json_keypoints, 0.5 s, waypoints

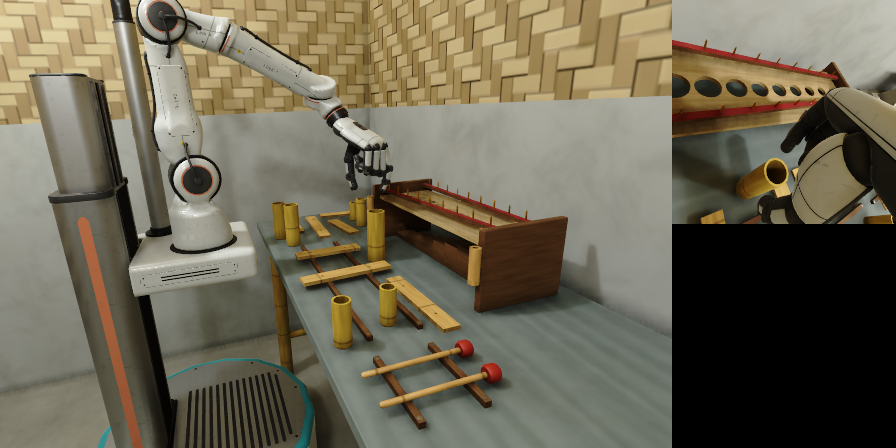R 526 -23 221, 0 1 -100, 72 -70 -1, 42, tips 22 22 176, 22 110 178, 9 62 106, -14 57 94, -31 55 85. Base. Camera 111 -1031 434, 28 91 -29, 95 -31 -4
{"arm": {"points": [526.7, -24.2, 340.5, 504.0, -0.9, 220.9, 548.6, -44.4, 220.2], "thumb": [21.8, 22.2, 176.5], "index": [21.7, 109.8, 178.2], "middle": [9.2, 61.8, 105.7], "ring": [-13.8, 57.2, 93.9], "little": [-30.5, 55.3, 84.5]}, "base": [0.0, 0.0, 0.000]}

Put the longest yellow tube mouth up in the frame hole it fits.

{"arm": {"points": [533.1, -60.7, 304.8, 510.9, -39.3, 184.8, 555.2, -82.4, 184.8], "thumb": [21.7, 22.3, 176.4], "index": [21.7, 110.2, 178.2], "middle": [9.3, 61.8, 105.9], "ring": [-14.3, 57.3, 93.9], "little": [-29.9, 55.3, 84.0]}, "base": [0.1, -0.2, 0.000]}
